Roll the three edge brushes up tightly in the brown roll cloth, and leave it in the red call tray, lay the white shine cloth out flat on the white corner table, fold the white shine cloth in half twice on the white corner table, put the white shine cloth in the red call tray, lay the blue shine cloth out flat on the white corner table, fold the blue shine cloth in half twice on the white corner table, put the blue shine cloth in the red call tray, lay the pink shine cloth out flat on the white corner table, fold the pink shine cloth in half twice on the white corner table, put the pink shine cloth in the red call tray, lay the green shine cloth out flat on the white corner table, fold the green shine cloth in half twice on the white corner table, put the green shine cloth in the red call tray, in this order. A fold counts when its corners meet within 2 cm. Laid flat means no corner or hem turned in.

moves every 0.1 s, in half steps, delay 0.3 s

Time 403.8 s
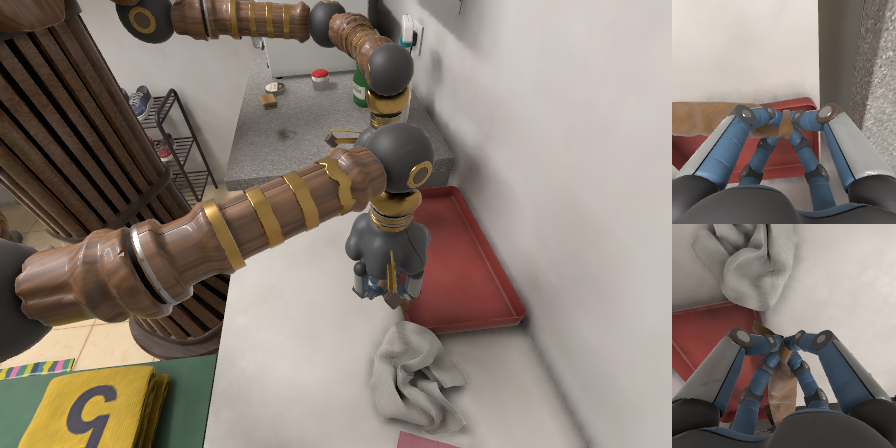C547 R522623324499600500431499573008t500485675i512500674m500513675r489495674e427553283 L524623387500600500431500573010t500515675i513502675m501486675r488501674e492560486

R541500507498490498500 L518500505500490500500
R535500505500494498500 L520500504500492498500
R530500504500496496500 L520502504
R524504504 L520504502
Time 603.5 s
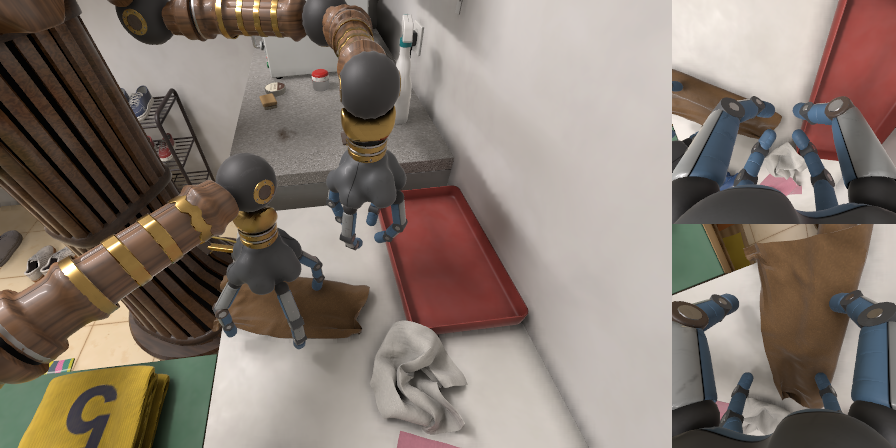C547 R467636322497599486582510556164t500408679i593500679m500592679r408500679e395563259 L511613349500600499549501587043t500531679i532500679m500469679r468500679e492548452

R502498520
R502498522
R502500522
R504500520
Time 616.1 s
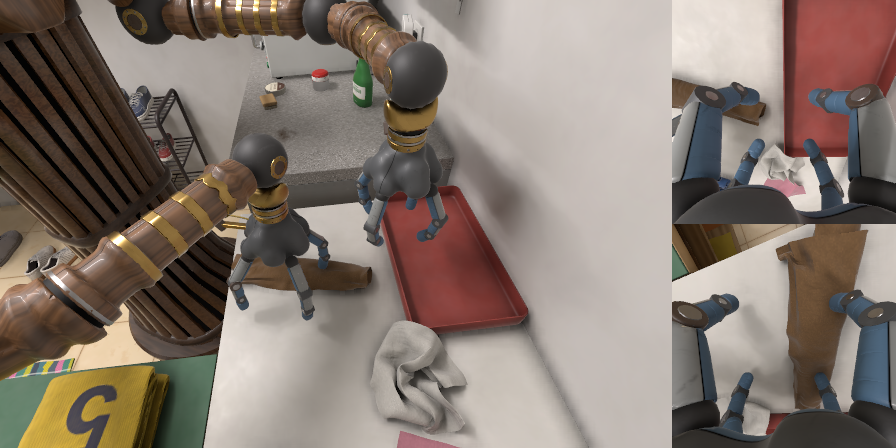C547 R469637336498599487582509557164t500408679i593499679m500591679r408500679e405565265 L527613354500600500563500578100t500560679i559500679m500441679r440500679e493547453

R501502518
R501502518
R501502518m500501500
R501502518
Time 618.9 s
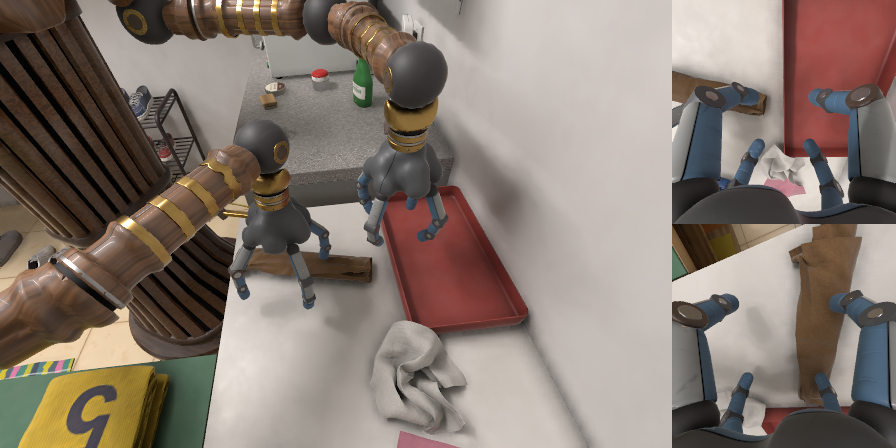C547 R470633337498599486582510557165t500408679i592500679m500592679r408500679e406564266 L527613354500600500563500578100t500560679i559500679m500441679r440500679e493547453

R497502492
R498506498
R498510500
R498512500
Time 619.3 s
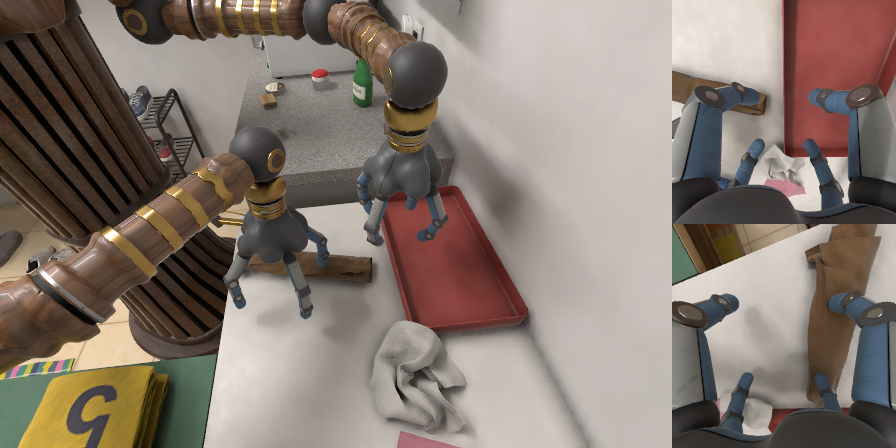C547 R469634333498599486582510557165t500408679i592500679m500592679r408500679e403564264 L527613354500600500563500578100t500560679i559500679m500441679r440500679e493547453

R498512500
R498508500
R498504502
R498504504
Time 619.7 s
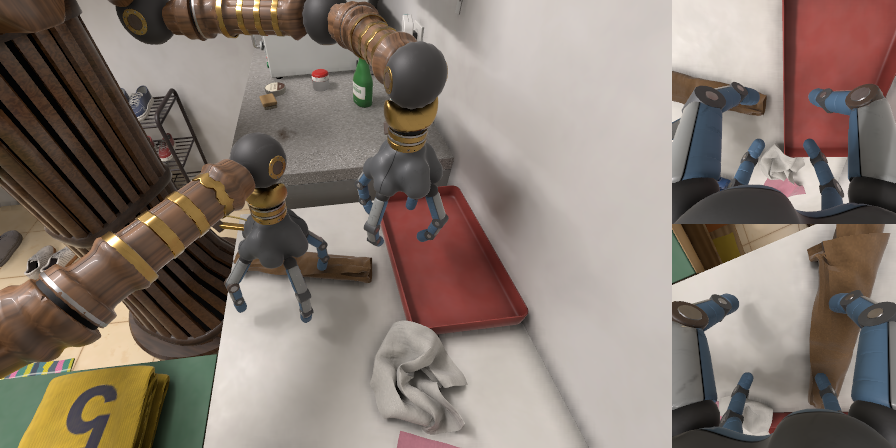C547 R469636333498599486582510556165t500408679i592500679m500592678r408500679e403565264 L527613354500600500563500578100t500560679i559500679m500441679r440500679e493547453

R500502506m500500501
R501502510i500501501
R501502512
R501502514
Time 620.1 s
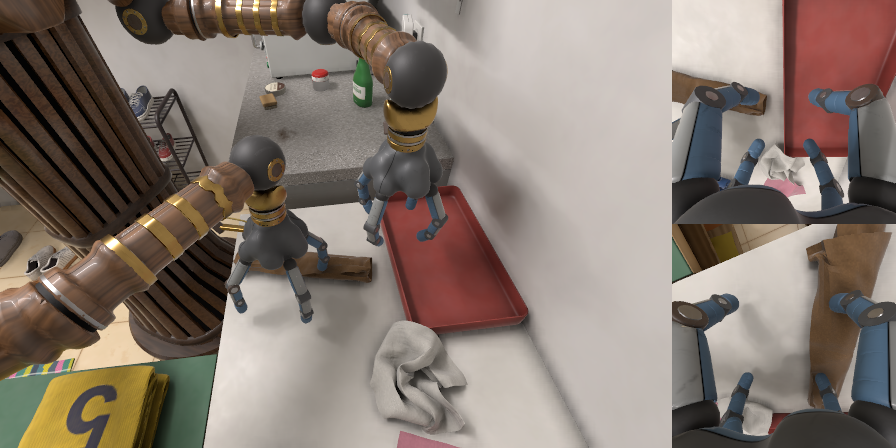C547 R469637333498599487582509557165t500408679i592499679m500593678r408500679e403566264 L527613354500600500563500578100t500560679i559500679m500441679r440500679e493547453

R501502516i500501500m499499500e517498511
R501502518e517498511
R502502520e519500513
R502502520e519500513
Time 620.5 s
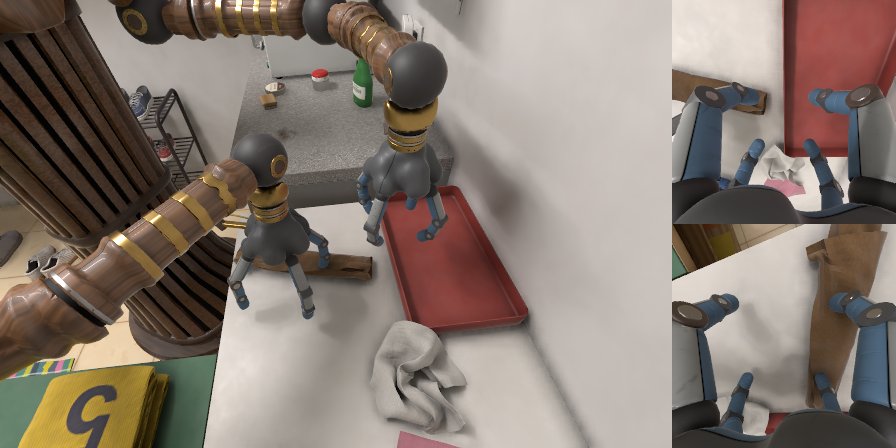C547 R470636336498599487582509557165t500408679i592499679m500592679r408500679e405566265 L527613354500600500563500578100t500560679i559500679m500441679r440500679e493547453

R502504520
R502504522m501501500
R502502522
R502502522i499501500
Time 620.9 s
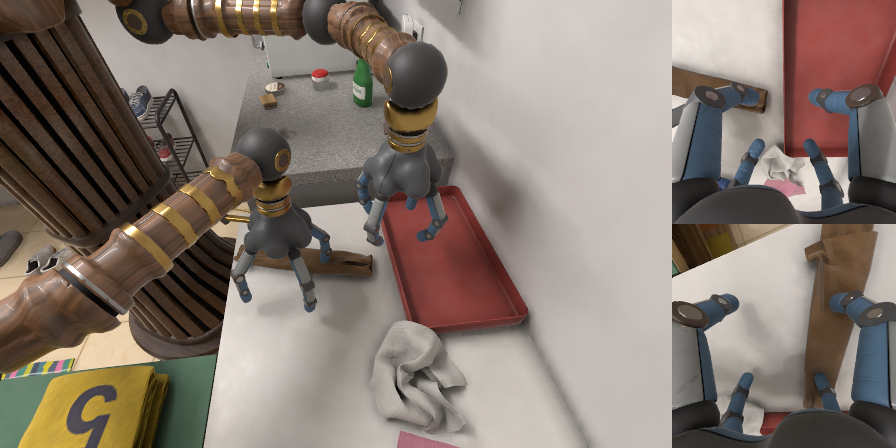C547 R470636340498599487582509557164t500408679i593500679m499592679r408500679e408566267 L527613354500600500563500578100t500560679i559500679m500441679r440500679e493547453

R502502522
R502502522
R502502522
R502502522i499501501
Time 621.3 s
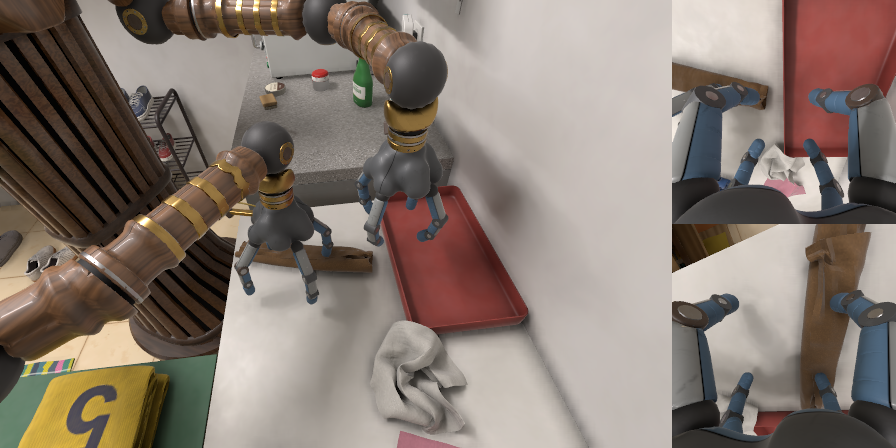C547 R471637344498599487582509557165t500408679i593500679m500592679r408500679e411566270 L527613354500600500563500578100t500560679i559500679m500441679r440500679e493547453

R502504520
R501504518
R501504518
R501502518i498500500m501500501
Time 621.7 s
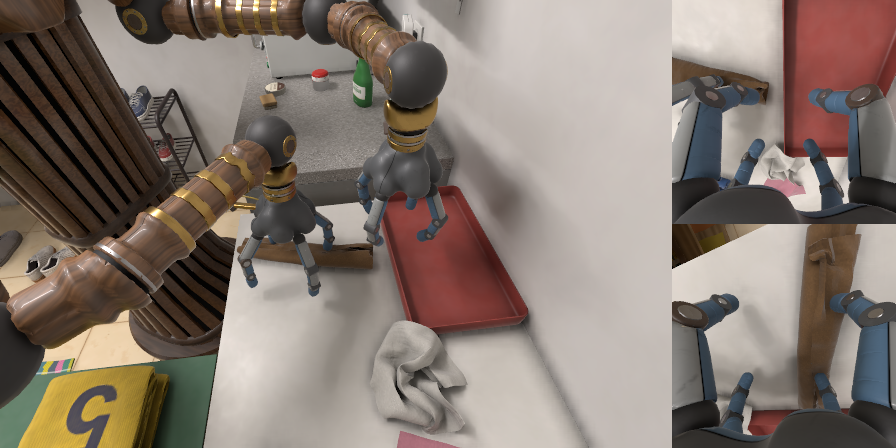C547 R472636348498599487582509557165t500408679i593500679m500592679r408500679e414567272 L527613354500600500563500578100t500560679i559500679m500441679r440500679e493547453

R501502518
R501504518
R501504518e517496515
R501504518i501499500m499500500
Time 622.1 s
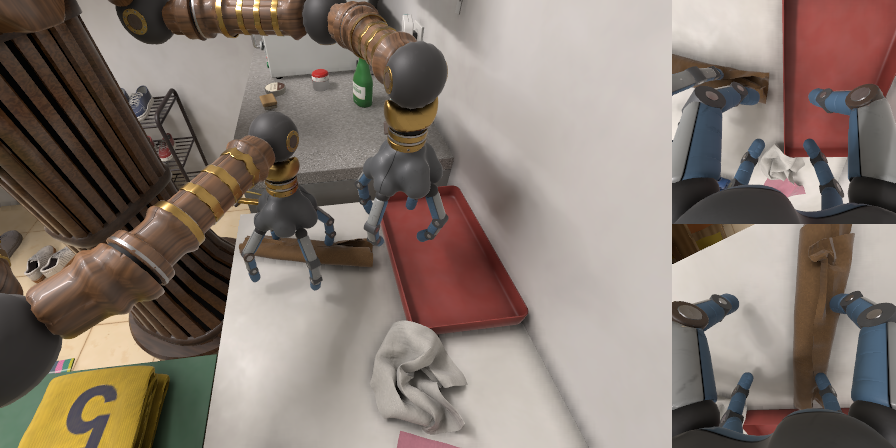C547 R472637352498599487582509556165t500408679i592501679m501593679r408500679e416568275 L527613354500600500563500578100t500560679i559500679m500441679r440500679e493547453

R501504516
R499502514
R499500508
hold
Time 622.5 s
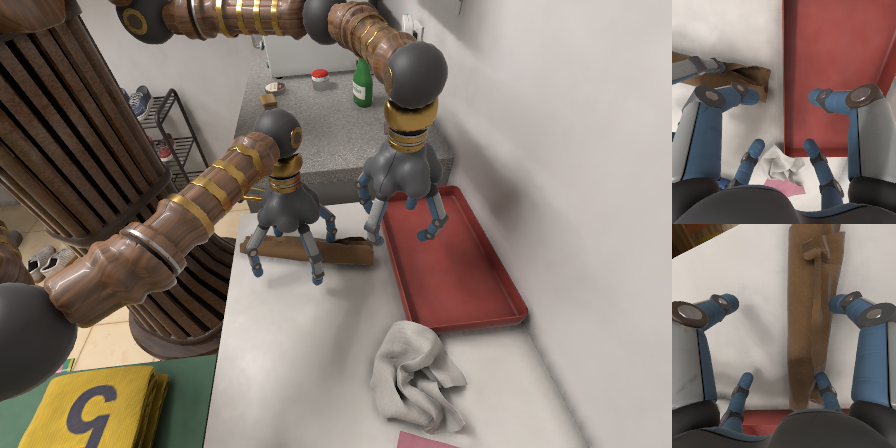C547 R473638355498599486582510556165t500408679i592500679m500593679r408500679e419567277 L527613354500600500563500578100t500560679i559500679m500441679r440500679e493547453

Rm500499500
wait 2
R498494502
R498488502
R498482502
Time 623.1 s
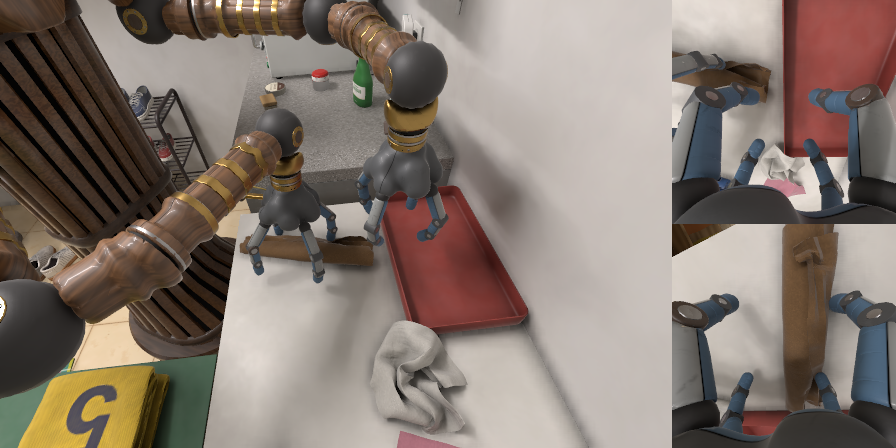C547 R473638356497599486582510556165t500408679i592500679m500592679r408500679e420567278 L527613354500600500563500578100t500560679i559500679m500441679r440500679e493547453

R498482502502500500500
R498484502
R498486500
R498492496
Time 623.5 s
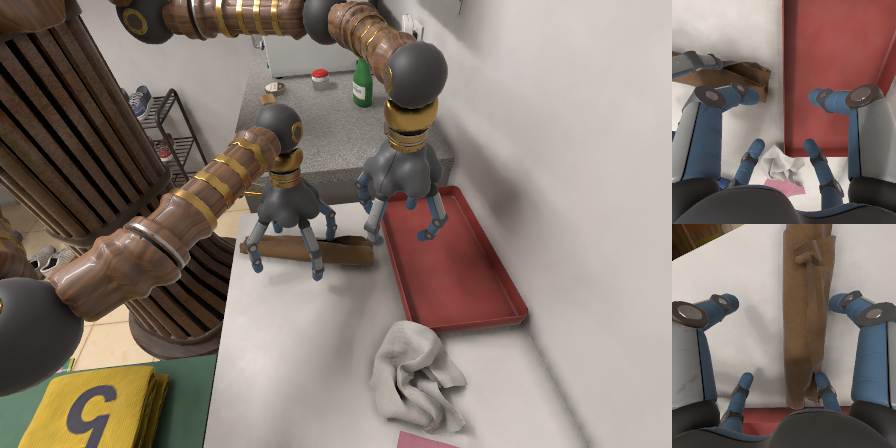C547 R473635356498599486582510557165t500408679i592500679m500592679r408500679e420566278 L527613354500600500563500578100t500560679i559500679m500441679r440500679e493547453

R495496490
R493498483
R492498475
R493498468
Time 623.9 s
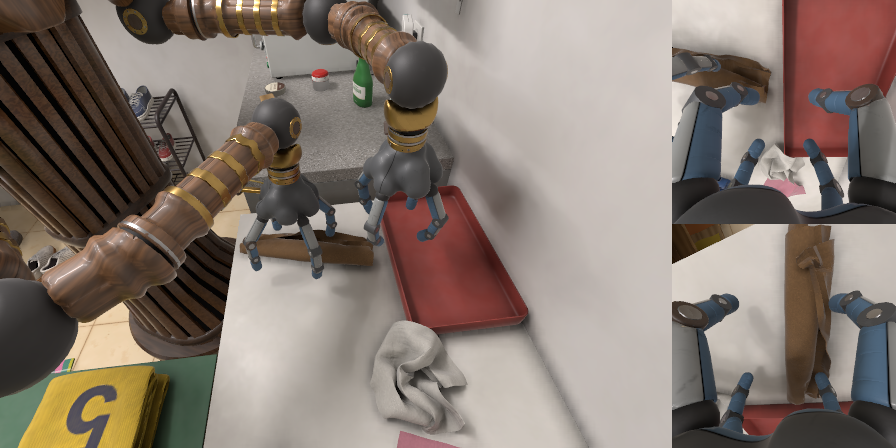C547 R473633355498599487582510557165t500408679i592500679m500592679r408500679e419566277 L527613354500600500563500578100t500560679i559500679m500441679r440500679e493547453

R493498466
R491498469e480490481
R492498473e480492481
R494496478
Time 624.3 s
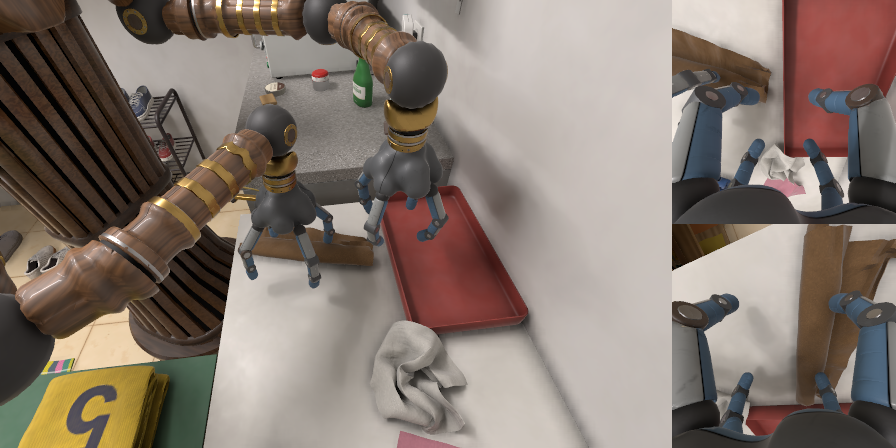C547 R472633348498599487582509557165t500408679i592500679m500592679r408500679e414566272 L527613354500600500563500578100t500560679i559500679m500441679r440500679e493547453

R497498486
R499502492
R500508496
R498512498
